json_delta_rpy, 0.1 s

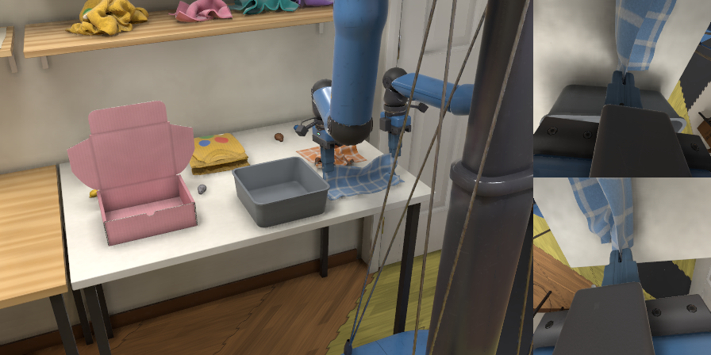R 394 -122 861, -13 0 -99, 99 0 -13, 3. L 395 109 860, -14 0 -99, -99 0 14, 2. Base. Camera -831 763 1584, 82 -31 -48, -37 -93 -3

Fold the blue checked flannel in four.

{"right": {"position": {"x": 9.2, "y": 0.2, "z": -7.8}, "rotation": {"roll": 0.0, "pitch": 1.4, "yaw": 0.0}, "grip": 0.04}, "left": {"position": {"x": 8.1, "y": -0.1, "z": -8.0}, "rotation": {"roll": 0.0, "pitch": 1.3, "yaw": -0.1}, "grip": 0.00}}
